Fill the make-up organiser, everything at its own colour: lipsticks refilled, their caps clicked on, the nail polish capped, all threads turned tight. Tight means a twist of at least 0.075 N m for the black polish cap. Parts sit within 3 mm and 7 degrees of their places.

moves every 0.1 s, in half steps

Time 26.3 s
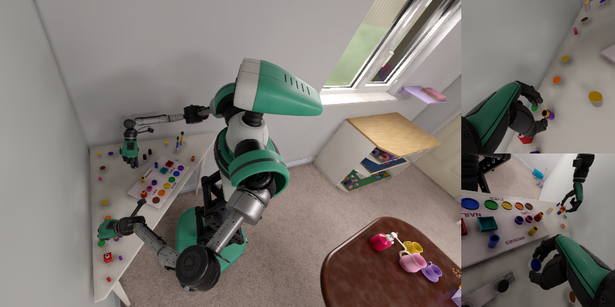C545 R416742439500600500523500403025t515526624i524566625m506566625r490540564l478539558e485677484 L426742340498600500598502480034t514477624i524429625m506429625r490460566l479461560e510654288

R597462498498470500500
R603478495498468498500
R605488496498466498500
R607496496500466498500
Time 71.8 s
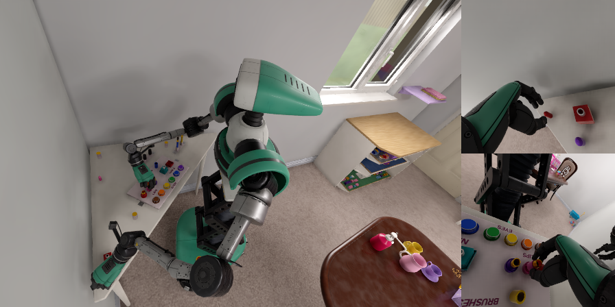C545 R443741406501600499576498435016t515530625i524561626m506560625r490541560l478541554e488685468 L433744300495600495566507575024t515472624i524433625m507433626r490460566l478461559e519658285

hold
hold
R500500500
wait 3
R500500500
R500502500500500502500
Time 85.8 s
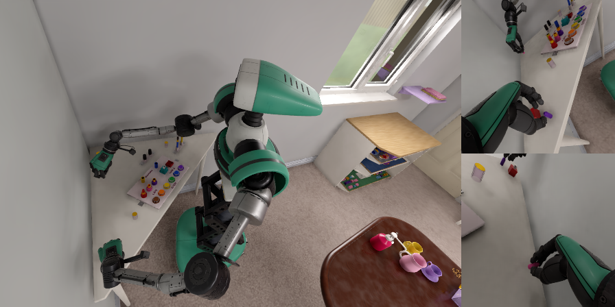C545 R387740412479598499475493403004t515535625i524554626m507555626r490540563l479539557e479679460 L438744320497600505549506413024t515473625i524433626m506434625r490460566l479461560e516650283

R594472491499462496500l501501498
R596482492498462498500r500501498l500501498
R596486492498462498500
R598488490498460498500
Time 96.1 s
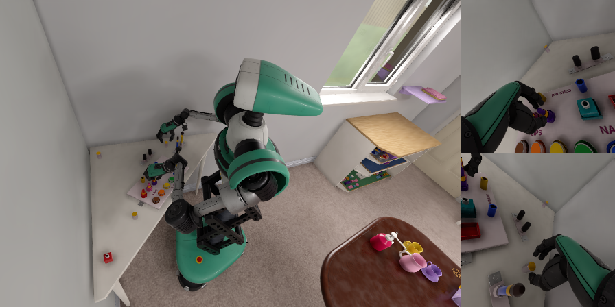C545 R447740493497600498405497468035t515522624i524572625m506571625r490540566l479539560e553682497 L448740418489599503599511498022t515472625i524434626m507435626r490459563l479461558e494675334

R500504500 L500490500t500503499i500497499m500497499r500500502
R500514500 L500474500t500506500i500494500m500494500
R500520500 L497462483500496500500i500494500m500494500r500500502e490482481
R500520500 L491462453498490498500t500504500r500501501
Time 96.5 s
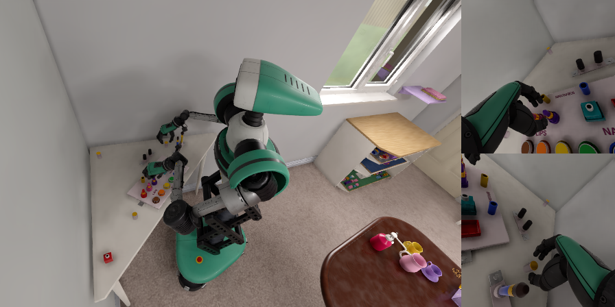C545 R447743493497600498405496468035t515522624i524572625m506571625r490540566l479539560e553682497 L448736417489599503599511499032t515476625i524430626m507430625r490459565l479461559e493673332

R500518500t500506500i500495500m500496500 L484472423499486496500r500501501
R500514498 L481484406501482494500
Ri500495500m500496500 L477490395501480494500e515482430
R500502500t500505500i500495500m500496500 L477496395499480494500e516478432
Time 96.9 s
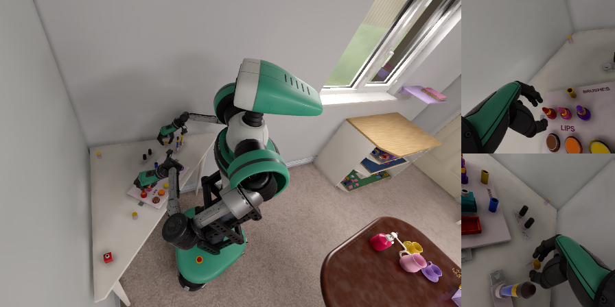C545 R447746493497600498405497468025t515527624i524567625m506567625r490540566l479539560e552683496 L443731395492600501599508513035t515478624i524428625m507428626r490460566l479461559e495670319

Rt500504500i500495500m500496500 L477502395499480496500e521482437
Rt500504500i500495500m500496500 L479510395499478496500e526486444
Rt500504500i500494500m500496500 L480522400499480496500e526488452
Rt500499500i500499500m500496501 L480534410499482496500
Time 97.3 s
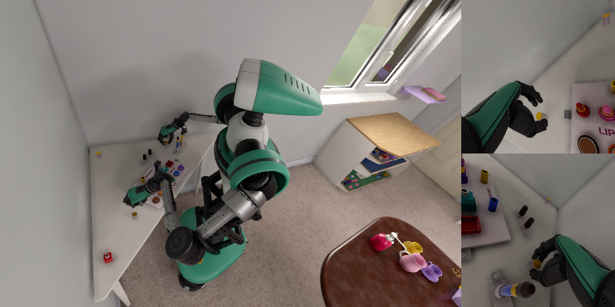C545 R447746493497600498405496468017t514530625i524562626m506563625r490540566l479539560e552683496 L439735374495600500596504527035t515478624i524428625m507428626r490460566l479461559e500666306

R500492498m500496500 L486540432499486496500
R501476494t501505499i499497499m500500499 L493538464
R501462478t501510498i499495499m500500499r500500497l500500498 L497528487
R501456449t501508498
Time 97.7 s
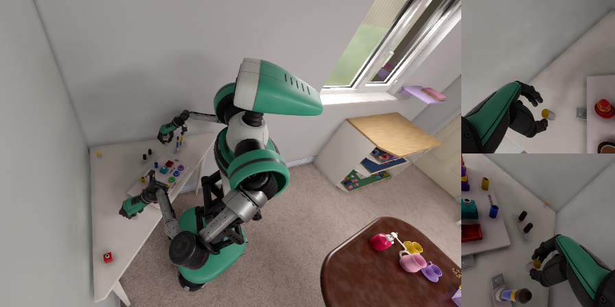C545 R447740489497600498405497468016t515531625i524562626m506563625r490540565l479539559e553682496 L438742366497600499595503531035t515478624i524428625m507428626r490460566l479461559e503667304

R502458425l500500497
R501466408t501505499m500498499r500500497e504520470
R498474402t501506499l500500498e498526463
R499480398r499500497l500501498
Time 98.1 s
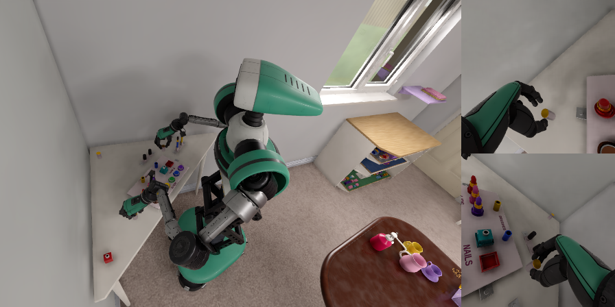C545 R447734470497600498405497468016t514531625i524561626m506562625r491540562l479539556e554686491 L438742366497600499595503531035t515478624i524428625m507428626r490460566l479461559e503667304

R499482398t501507498i499495498m500498499r499501498l500501498
R499484398t501508498r500501498l500501498
R499482398r500501498l500501498
R501480398r500501498
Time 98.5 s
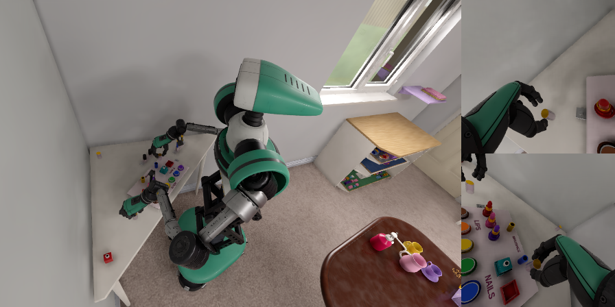C545 R447730449497600498405497468016t514531624i524561626m506562625r490541559l478541554e552691482 L438742367497600499595503531035t515478624i524428625m507428626r490460566l479461559e503667304

R501478400
R499476400
R498476402e465518470
R500478404e459516479
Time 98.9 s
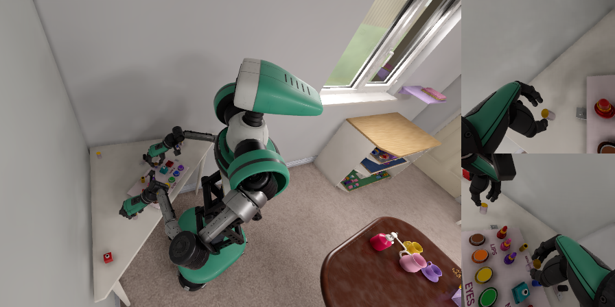C545 R447725428497600498405497469016t514531624i524561626m506562625r490542558l478541553e547696473 L438742366497600499595503531035t515478624i524428625m507428626r490460566l479461559e503667304

R500492420e461510492
R501512445e474504499
R501528474
R500536490
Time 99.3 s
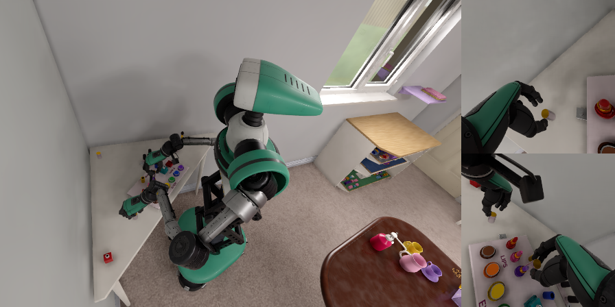C545 R447728418497600498405497469016t514531624i524561626m506562625r490542558l478541553e541697472 L438742366497600499595503531035t515478624i524428625m507428626r490460566l479461559e503667304

R500532498
R500518500
hold
hold
R502500500
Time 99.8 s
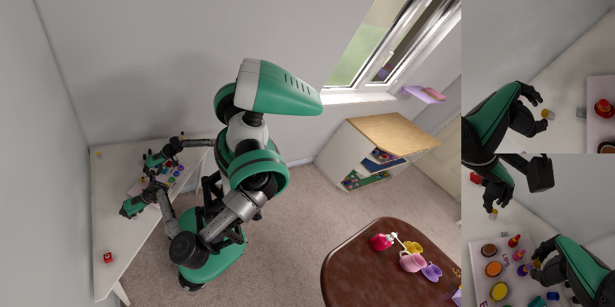C545 R447732417497600498405497468016t514531624i524561626m506562625r490542558l478541553e542697471 L438742366497600499595503531035t515478624i524428625m507428626r490460566l479461559e503667304

hold
R500500500
hold
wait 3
R500500500498500500500
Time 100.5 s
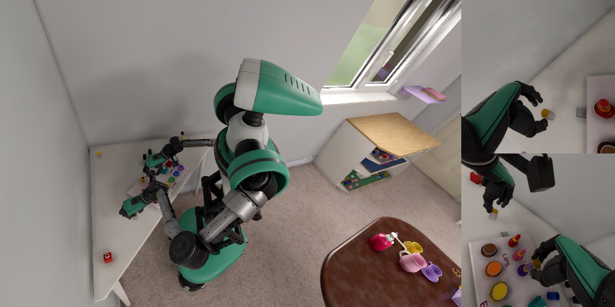C545 R447732418497600498405497468016t514531624i524561626m506562625r490542558l478541553e542697471 L438742367497600499595503531035t515478624i524428625m507428626r490460566l479461559e503667304

R500502500496500499500
R500506502
R500508502
R500510500
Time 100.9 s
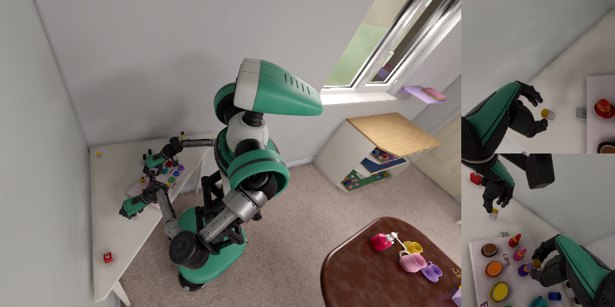C545 R446733418497600496405496468016t514531624i524561626m506562625r490542558l478541553e542697472 L438742367497600499595503531035t515478624i524428625m507428626r490460566l479461559e503667304

R500512500
R500512500
R500498500
hold
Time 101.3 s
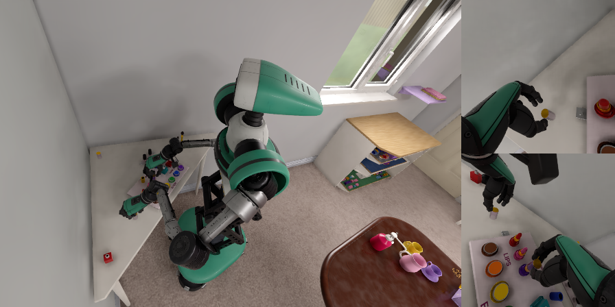C545 R446734417497600496405496468016t514531624i524561625m506563625r490542558l478541553e542697472 L438742367497600499595503531035t515478624i524428625m507428626r490460566l479461559e503667304

R500492500
hold
hold
hold
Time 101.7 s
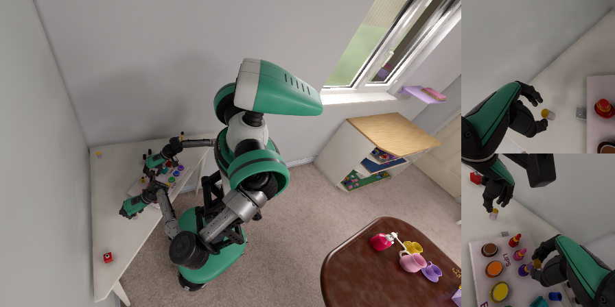C545 R446734418497600496405496468016t514531624i524561625m506563625r490542558l478541553e542697472 L438742367497600499595503531035t515478624i524428625m507428626r490460566l479461559e503667304

hold
R500498500
R500496500t503507499i499494499
hold
R500500502
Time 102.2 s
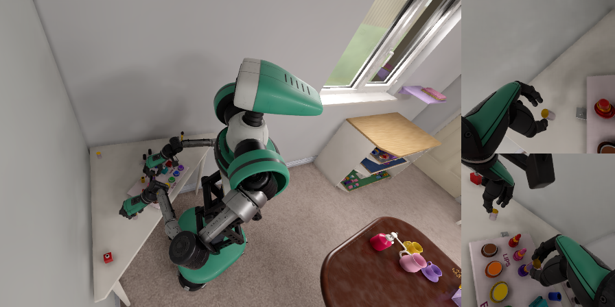C545 R446733418497600496405496468016t515531625i524561626m506562625r490542558l478541553e542697472 L438742367497600499595503531035t515478624i524428625m507428626r490460566l479461559e503667304

hold
R500504500
R500508500
R502512500
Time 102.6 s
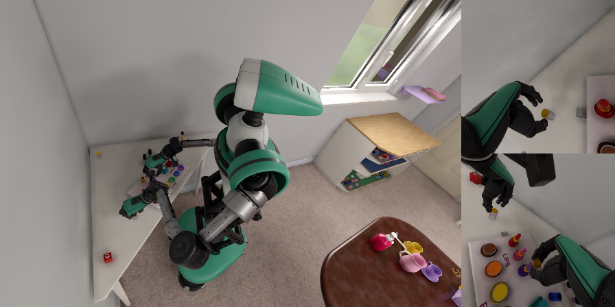C545 R446734418497600496405496468016t515531625i524561626m506562624r490542558l478541553e542697472 L438742367497600499595503531035t515478624i524428625m507428626r490460566l479461559e503667304

R502498500
Rt501507498m500499500
hold
hold
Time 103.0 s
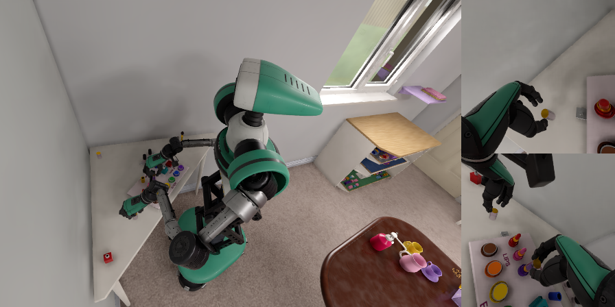C545 R446733418497600496405496468016t515531625i524561626m506562625r490542558l478541553e542697472 L438742367497600499595503531035t515478624i524428625m507428626r490460566l479461559e503667304

hold
R500500500
hold
R500498500
R500496500498500500500
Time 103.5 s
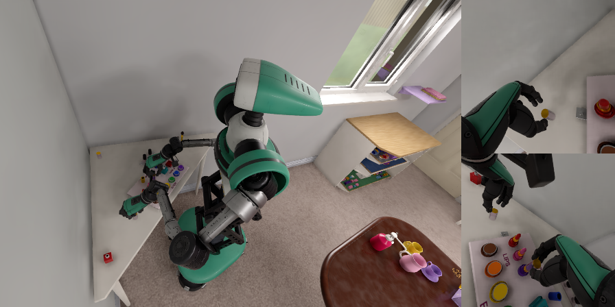C545 R446733418497600496405496468016t515531625i524561626m506562625r490542558l478541553e542697472 L438742367497600499595503531035t515478624i524428625m507428626r490460566l479461559e503667304

hold
hold
R502502500
R502504500
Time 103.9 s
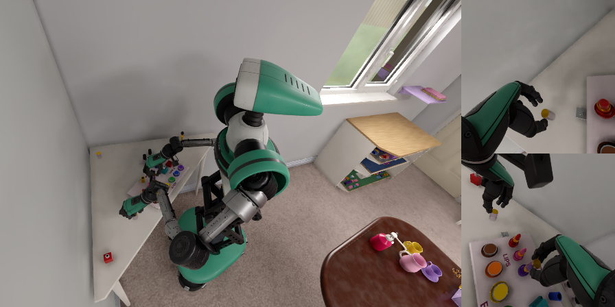C545 R447733418498600495405496468016t515531625i524561626m506562625r490542558l478541553e542697472 L438742367497600499595503531035t515478624i524428625m507428626r490460566l479461559e503667304

R500508500
R500510500
R500512498t500506498
R500510498t500503499i499498499m500499500
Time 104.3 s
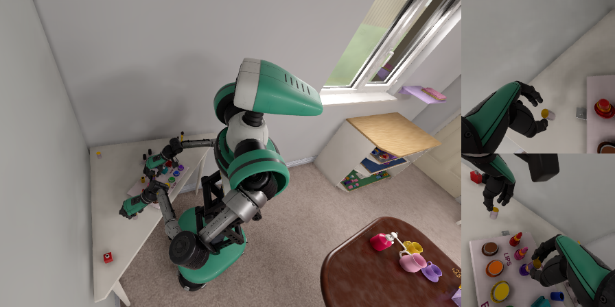C545 R447735418498600495405496468016t514531624i524561626m506563625r490542558l478541553e543697472 L438742367497600499595503531035t515478624i524428625m507428626r490460566l479461559e503667304

R500506500t501500500i500501500m500501500
Rt501499500
Rt501498500i500502500m500502500
R500500500t500498500i500502500m500503500
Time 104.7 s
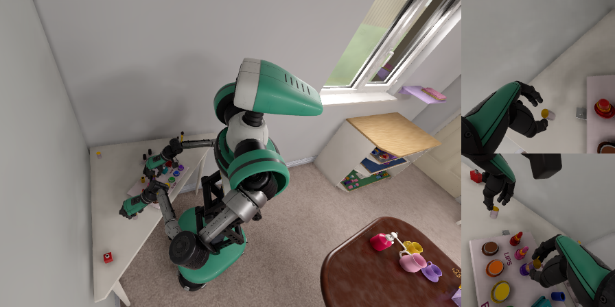C545 R447736418498600495405496468020t515529625i524563626m506564625r490542558l478541553e543697472 L438742367497600499595503531035t515478624i524428625m507428626r490460566l479461559e503667304

Rt500496500i500504500m500504500
Rt500496500i500506500m500504500r500500502l500500502
Rt500499500i500503499m500501500r500500504
Rt500497500i499504499m500503500l501498503
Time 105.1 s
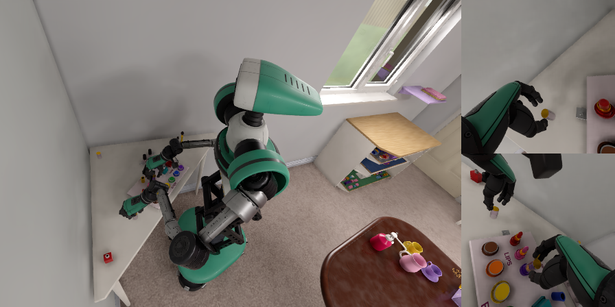C545 R446736418498600495405496468027t515526625i524568626m506568625r490542561l478541555e543697472 L438742367497600499595503531035t515478624i524428625m507428626r490460566l479461559e503667304

Rt500498500m500502500r500500503l501498504
Ri500502500r500500502
R500496500r500500502
R500484500502500498500r500500502l500500502
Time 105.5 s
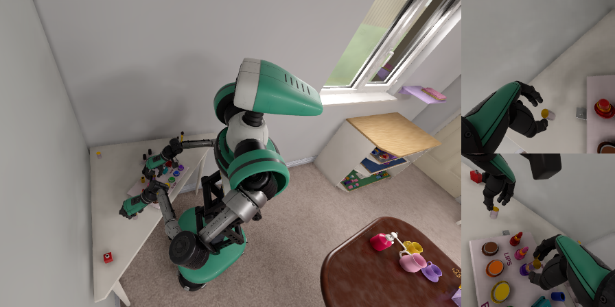C545 R447736418498600495405496468031t515524625i524570625m506570625r490542564l479539558e543697472 L438742367497600499595503531035t515478624i524428625m507428626r490460566l479461559e503667304

R500472500505500497500
R500476498505500497500r500499501
R498484498504500499500r500499501
hold
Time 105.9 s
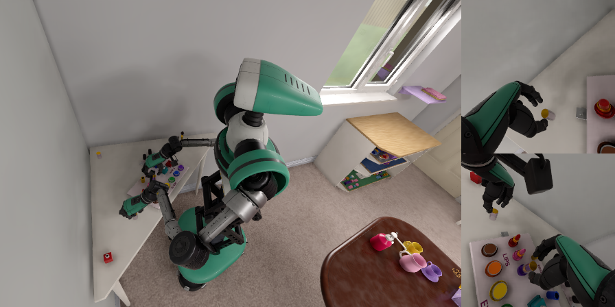C545 R446731417499600498405499469031t515524625i524570625m506570625r490541565l478539560e541698471 L438742366497600499595503531035t515478624i524428625m507428626r490460566l479461559e503667304

hold
hold
Rt500506500i500495500m500495500
hold
Ri500495500
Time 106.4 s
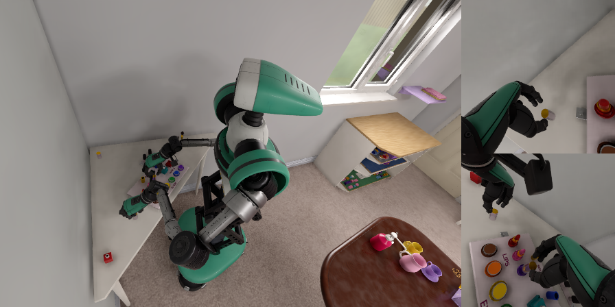C545 R446731417499600499405499468022t515528625i524566625m506566625r490541566l478539560e541698471 L438742367497600499595503531035t515478624i524428625m507428626r490460566l479461559e503667304

Rt500505500i500495500m500495500
Rt500504500i500495500m500495500
Rt500505500i500495500m500495500
Rt500505500i500495500m500495500
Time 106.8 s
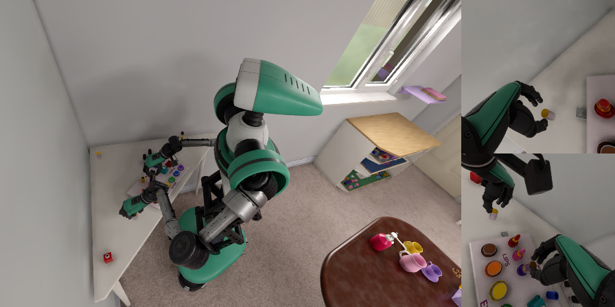C545 R446731417499600499405499468013t515533625i524561625m506561625r490541566l478539560e541698471 L438742367497600499595503531035t515478624i524428625m507428626r490460566l479461559e503667304

Rt500505500i500495500m500495500
Rt500505500i500495500m500495500
Rt500505500i500494500m500495500
Rt500505500i500494500m500495500
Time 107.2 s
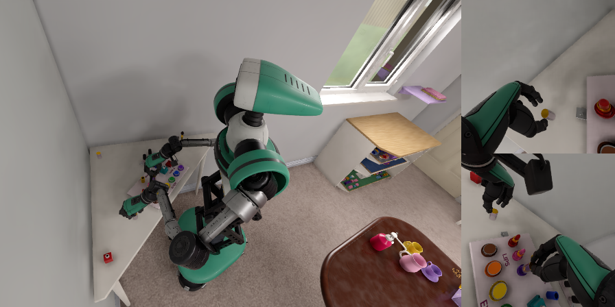C545 R446731417499600499405499468000t515539625i524554626m506554625r490541566l478539560e541698471 L438742367497600499595503531035t515478624i524428625m507428626r490460566l479461559e503667304

Rt500502500i499498500m500499500
R500502500t500507498i499496499m500497499r500500499l500500499
R500506500t501511496i498494498m499495498r500500497l501500497
R502510500t501515494i498492497m499493497
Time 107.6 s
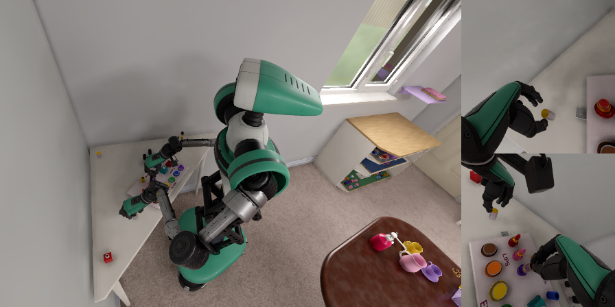C545 R446732417499600499405499468000t515543624i524552626m506552625r490541565l478539559e541698471 L438742367497600499595503531035t515478624i524428625m507428626r490460566l479461559e503667304

R502514500t501510497i499495498m500495498r500500497l501501497
R502518502t502513495i498494497m500494497r500500497l501501497
R502524502
R502524502r500500497l500500498
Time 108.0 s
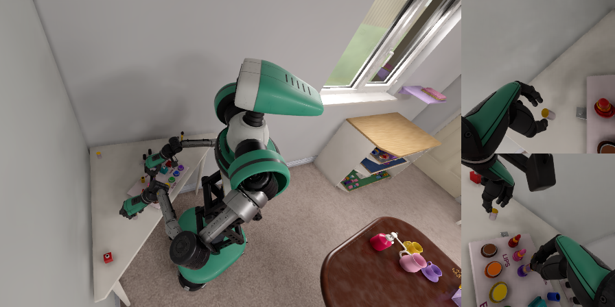C545 R446732417498600498405497468000t515545623i523551625m506551625r490541561l479540555e541697471 L438741366497600499595503531035t515478624i524428625m507428626r490460566l479461559e503667304

R502524502503500496500r500500497l500500498
Rl500500498
Rr500501497l500501498
Rl500501498
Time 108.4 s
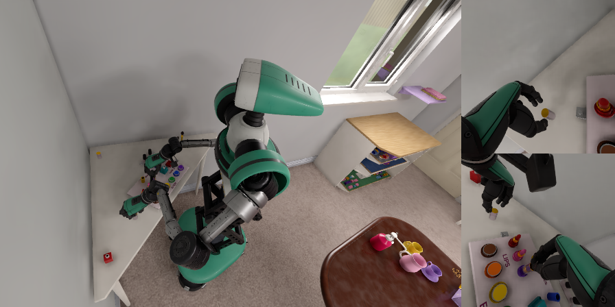C545 R446732417498600498405498468000t515545623i523551625m506551625r490541557l479540552e541698471 L438742366497600499595503531035t515478624i524428625m507428626r490460566l479461559e503667304

R504516503t501510496i499494498m499495498r500501500l500500499 L498504502
R503500505t501502498i500499499m500500499r500500503l501499502 L498514502
R501484504t500494500i500504500m500505500r499501506l501499506 L498522502
R497468504500498498500t500486501i501512501m500512501r500499507l500499505 L500522500
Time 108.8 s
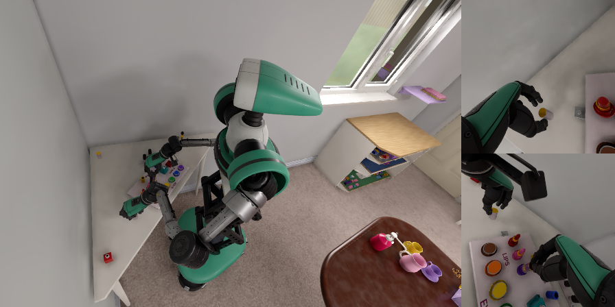C545 R446731418500600499405499468000t515542623i523553625m506553624r490542561l479540555e540698471 L437745367497600499595503531035t515478624i524428625m507428626r490460566l479461559e503669305

R487450514500492500500t500482501i501516501m500517501r500500504 L502518500t500495500i500505500m500506500
R471438531500484500500t500484501i500515500m500515501r500500502l500500502 L502512498
R451440549500476500500r500500502 L500508500t500495500m500506500
R436456562500470500500l500500502 Lt500496500i500505500m500506500
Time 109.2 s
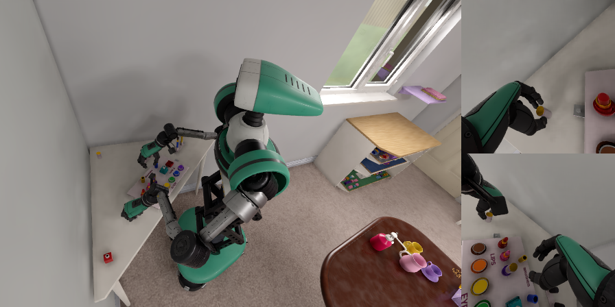C545 R439719425500600499410499456030t515524624i524569625m506570626r490541565l479539558e532697476 L438747367497600499595503531024t515473624i524433625m507434626r490460566l479461559e503670305

R428474571500466500500 Lt500496500i500505500m500506500
R425488574498464500500r500499501 Lt500496500m500506500
R427498575498464500500 Lt500496500i500505500m500506499
R432506571498466500500 Lt500501500i500505500m500501499
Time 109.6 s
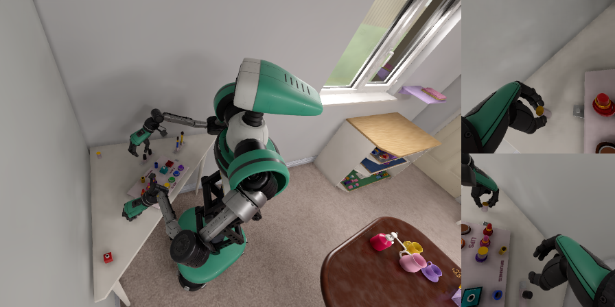C545 R424717440500600499425500434032t515523624i523570625m506570626r490540566l478539559e517691487 L438747367497600499595503531017t515471625i524438626m507439626r490460566l479461559e503670306

R443510557500472500500e452480516 L500490502i500505500
R461514539500480502500 L501476504t500494499i499501500m500503499
R479514520500488502500 L502460521500496500500t501490498i499500499m499505499r500500498l500499498
L503450546500492500500t501492498m500504499r500500497l500500497
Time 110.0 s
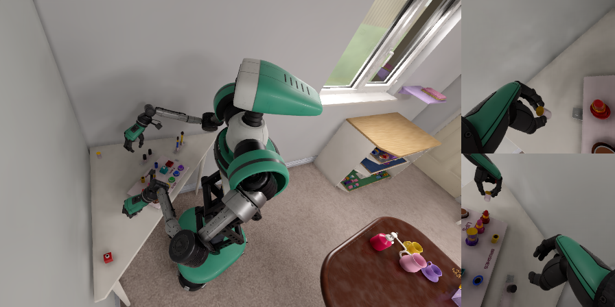C545 R417720448500600499435499424032t515523624i523570625m506570626r490540566l478539559e510688489 L438741370497600499594503533016t515470625i524438626m506440626r490460565l479461558e503669306

R500500502 L505448573500488500500e465502548
L507452585500486500500i500503499r500500497l500500498e462504565
L506452589500484500500t500494499r500499498l501499498e463506576
L504450587500486500500e467506577
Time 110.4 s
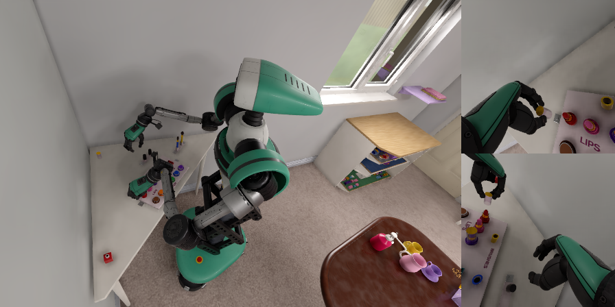C545 R417720448500600499434499424032t515523624i523570625m506570626r490540566l478539559e510688489 L439731387497600499590503543016t515471624i524439625m507440626r490459561l479460555e496670318

L506462571500488500500e473506568
L504488548500492500500r500499499
L503514525500496500500t500493498m499504498r500499498l500500499
L502530511
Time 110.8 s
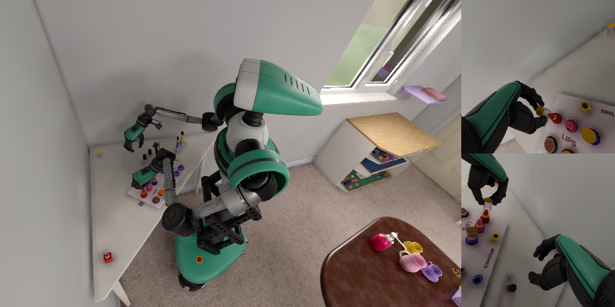C545 R417720448500600499434499424032t515523624i523570625m506570626r490540566l478539559e510688489 L439730396497600499588503548016t515470625i524439625m506440625r490458560l479460555e492672329

L500530502
L500518500500500500500
R500500500 L500508498l500499499
Lt500493498r500500499
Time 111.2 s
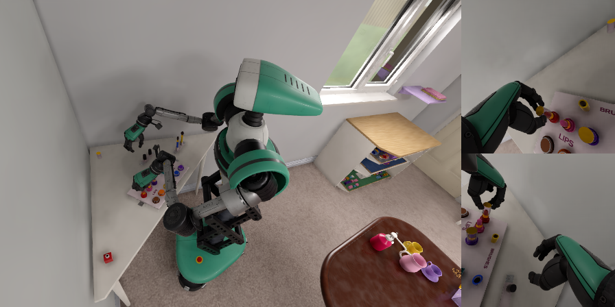C545 R417720448500600499434499425032t515523624i523570625m506570626r490540566l478539559e510688489 L439733396497600499588503548016t515470624i524439625m506440625r490458559l479460554e493673330

hold
Lm500505498
Li499503499
hold
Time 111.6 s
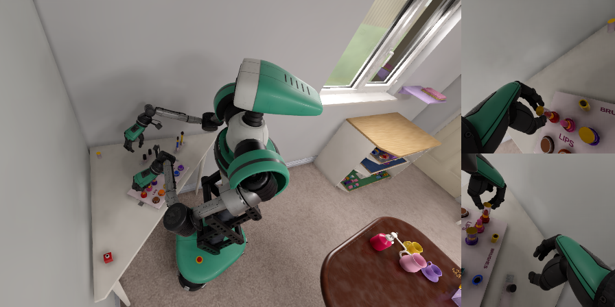C545 R417720448500600499434499425032t515523624i523570625m506570626r490540566l478539559e510688489 L439733396497600499588503548016t515470624i524439625m506441625r490458559l478459553e493673330

hold
L500500500500500498500
L500500498501500496500
L498502498
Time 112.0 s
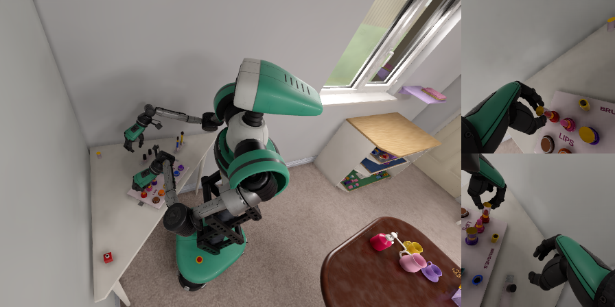C545 R417720448500600499434499425032t515523624i523570625m506570626r490540566l478539559e510688489 L439734396498600499588502547016t515470624i524439625m506441625r490458559l478459553e493673330

L498504498
L500508498
L502510500
L502512500
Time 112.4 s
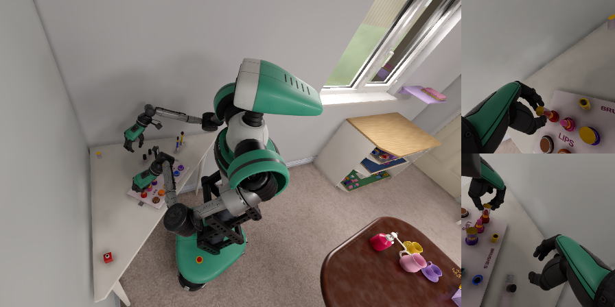C545 R417720448500600499434499425032t515523624i523570625m506570626r490540566l478539559e510688489 L439735396499600499588502548016t515471624i524439625m506441625r490458559l478459553e494673330

L500512500
L500510500t499496499i500501500m500502499
L500506500t500499500i500501500m500501500
Lt500501500i500499500m500499500
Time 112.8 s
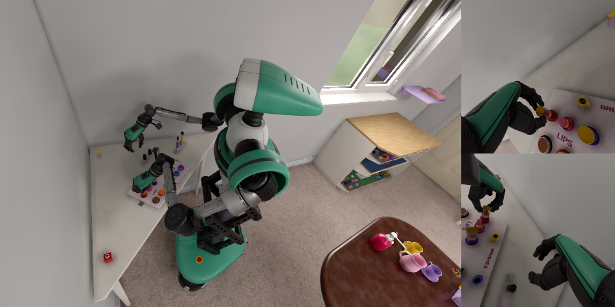C545 R417720448500600499434499425032t515523624i523570625m506570626r490540566l478539559e510688489 L439737396499600499588502548017t515471624i524438625m506440625r490458559l478459553e494674330

Lt500502500i500498500m500498500
Lt500502500i500497500m500498500
Lt500503500i500497500m500497500
Lt500503500i500496500m500494500r500500502l500501501
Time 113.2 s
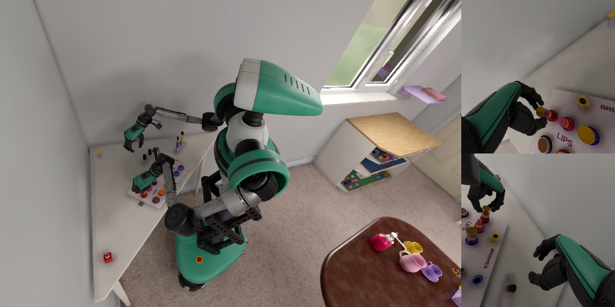C545 R417720448500600499434499425032t515523624i523570625m506570626r490540566l478539559e510688489 L439737396499600499588502548023t515474624i524435625m506437625r490458559l478459553e494674330

Lt500498500i500499500m500497500r500502503l500500502
Lt500502500i500496500m500494500r500502504l500500503
Lr500502503l500500503
Lr500500502
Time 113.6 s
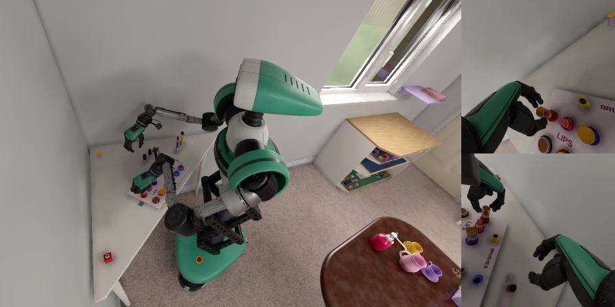C545 R417720448500600499434499425032t515523624i523570625m506570626r490540566l478539559e510688489 L439737396498600499588502548029t515476624i524431625m506431625r490461563l478459556e494674330

Li500498500r500500502l500500502
L500490500r500500502
L500476500502500498500r500500502l500500501
L500472502l501502502
